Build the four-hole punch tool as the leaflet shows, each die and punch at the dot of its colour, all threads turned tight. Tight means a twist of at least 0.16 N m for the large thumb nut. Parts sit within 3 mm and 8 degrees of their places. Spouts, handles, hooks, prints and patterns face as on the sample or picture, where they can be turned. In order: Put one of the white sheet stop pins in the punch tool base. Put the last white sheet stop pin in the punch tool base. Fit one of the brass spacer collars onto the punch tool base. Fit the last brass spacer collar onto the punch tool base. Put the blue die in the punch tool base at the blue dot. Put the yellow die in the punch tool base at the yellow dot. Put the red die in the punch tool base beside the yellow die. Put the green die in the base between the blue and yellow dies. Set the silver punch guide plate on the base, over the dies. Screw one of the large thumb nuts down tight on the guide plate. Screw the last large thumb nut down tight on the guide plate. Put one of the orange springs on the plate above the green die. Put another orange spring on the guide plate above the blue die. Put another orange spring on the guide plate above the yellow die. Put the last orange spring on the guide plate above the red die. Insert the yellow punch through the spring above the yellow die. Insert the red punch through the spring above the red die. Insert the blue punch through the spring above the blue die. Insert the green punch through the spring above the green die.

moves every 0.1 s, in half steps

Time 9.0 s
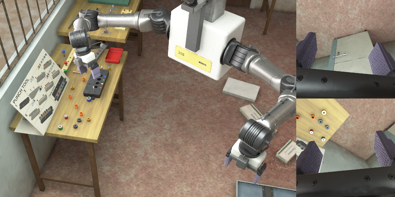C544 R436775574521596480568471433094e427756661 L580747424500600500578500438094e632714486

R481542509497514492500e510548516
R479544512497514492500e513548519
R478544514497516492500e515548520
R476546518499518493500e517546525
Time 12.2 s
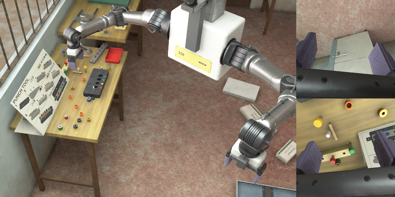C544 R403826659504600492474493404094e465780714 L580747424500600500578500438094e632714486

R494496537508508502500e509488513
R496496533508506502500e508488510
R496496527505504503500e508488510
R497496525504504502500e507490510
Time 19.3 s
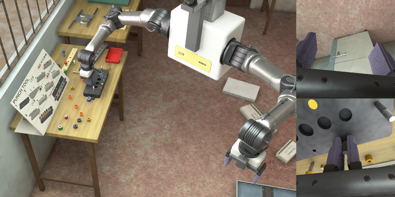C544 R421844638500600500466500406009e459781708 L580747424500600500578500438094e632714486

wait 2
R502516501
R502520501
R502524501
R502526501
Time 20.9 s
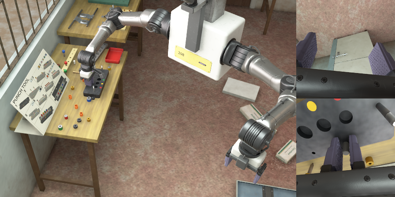C544 R421846638500600500467500406019e459781708 L580747424500600500578500438094e632714486

hold
R500496500
R500482500
R500464500
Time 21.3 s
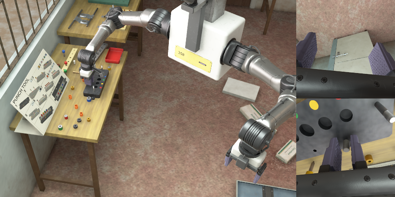C544 R421843638500600500467500406019e459780709 L580746424500600500578500438094e632714486

R497458505
R491460514500500500507
R481468537
R466476564
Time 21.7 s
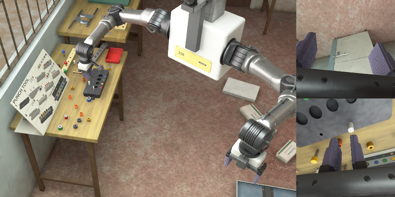C544 R418835644500600500467500406019e460777712 L580746424500600500578500438094e632714486

R455484583
R448490593
R447498596
R447502596
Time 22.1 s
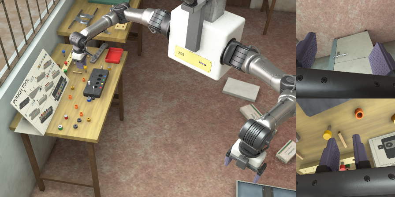C544 R409833661500600500467500406026e467777717 L580747424500600500578500438094e632714486

R447506596
R447510595
R451516587
R458522577e495504496
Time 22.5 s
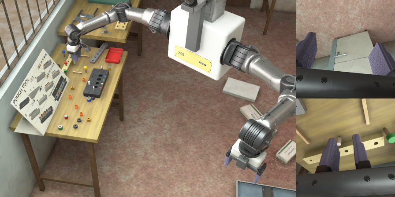C544 R397835684500600500467500406026e469777719 L580747424500600500578500438094e632714486

R470526550
R485528524
R494518508
hold
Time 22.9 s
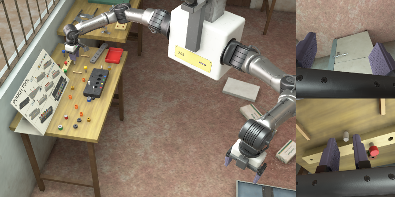C544 R394840689500600500467500406026e468778718 L580747424500600500578500438094e632714486

hold
hold
R503512499
R505524498
R505534498
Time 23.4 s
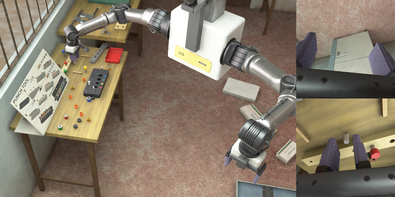C544 R394841689500600500467500406026e469779718 L580747424500600500578500438094e632714486

R503536499
R500532500
R498526499
R500516500
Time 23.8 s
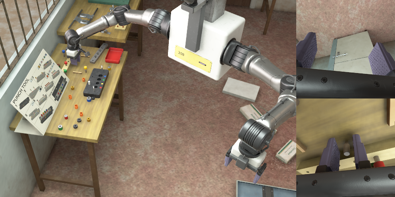C544 R394849689500600500467500406026e468781716 L580747424500600500578500438094e632714486

hold
hold
R500498500500500500474
hold
hold
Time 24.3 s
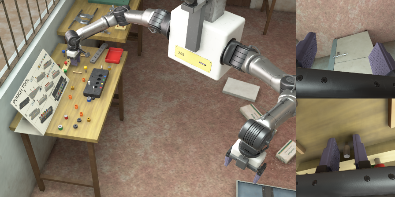C544 R394849689500600500467500406026e468781716 L580747424500600500578500438094e632714486

hold
hold
hold
hold
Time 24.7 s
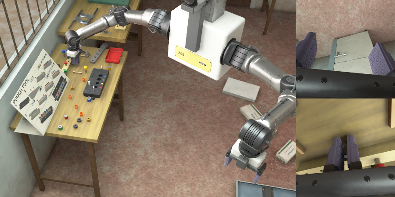C544 R394849689500600500467500406009e468781716 L580747424500600500578500438094e632714486

hold
R500498500
R500484500
R500468500
R505458494
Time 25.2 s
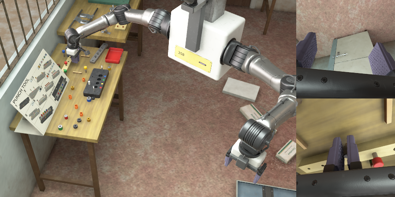C544 R394845688500600500467500406009e468779717 L580747424500600500578500438094e632714486

R514456484
R532458464
R550464444e523504513
R562474432e521512507
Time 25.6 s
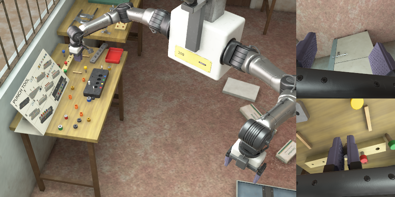C544 R403836679499600500467500406009e472778720 L580747424500600500578500438094e632714486

R569484428
R570490424
R570498424
R568506425
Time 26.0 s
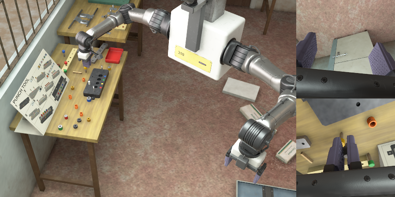C544 R418835663499600500467500406009e475780721 L580747424500600500578500438094e632714486

R561514431
R543520449
R527524471
R512520488
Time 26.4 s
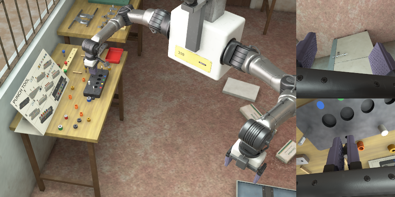C544 R426839654500600500467500406009e474782719 L580747424500600500578500438094e632714486

R503512497
R497508501
R497506501
R500504500
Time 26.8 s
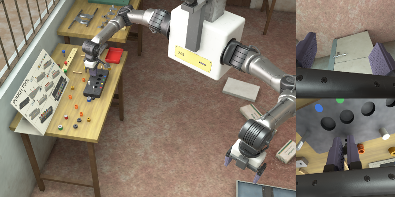C544 R426841654500600500467500406009e474782719 L580747424500600500578500438094e632714486

R500504500
R500502500
hold
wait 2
R500504500
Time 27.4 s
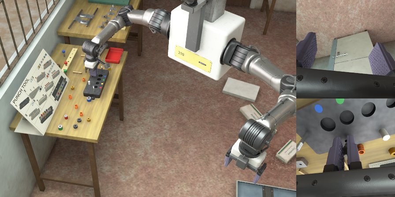C544 R426841654500600500467500406009e474783719 L580747424500600500578500438094e632714486

R502508501
R502508501
R500508500
R498508499
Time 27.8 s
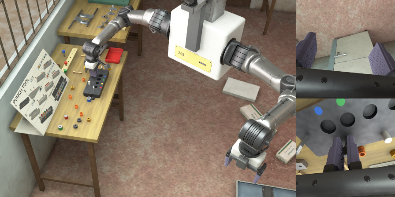C544 R426843654500600500467500406009e474783719 L580747424500600500578500438094e632714486

R500508500
R500512500
R502518501
R502518501
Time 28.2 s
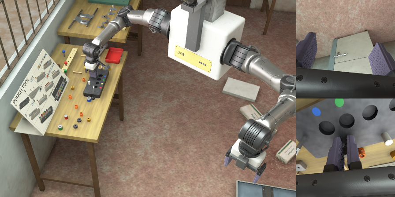C544 R426844653500600500467500406009e473783718 L580747424500600500578500438094e632714486

hold
hold
R502518501
R502522501
R502524501
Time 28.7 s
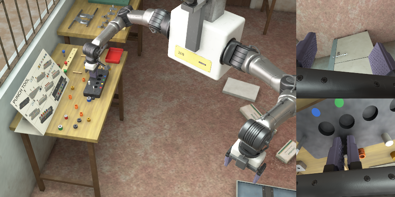C544 R426844653499600500467500406009e473783718 L580747424500600500578500438094e632714486

R502526501
R502528501
R502530501
hold
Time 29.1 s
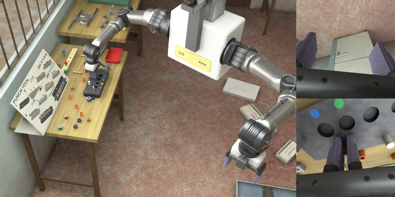C544 R426845653499600500467500406010e473784718 L580747424500600500578500438094e632714486

R502528501
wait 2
R502514501
R502504501499500497510
R502502501
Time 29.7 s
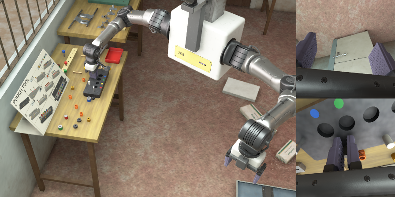C544 R426845653499600500467500406009e473784718 L580747424500600500578500438094e632714486

R502500501
hold
R500498500
R500482500
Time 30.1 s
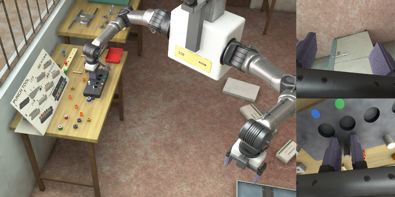C544 R426845654500600500467500406019e473783718 L580746424500600500578500438094e632714486

R500462500
R495454497e497494501
R486458491500502500514
R463470474
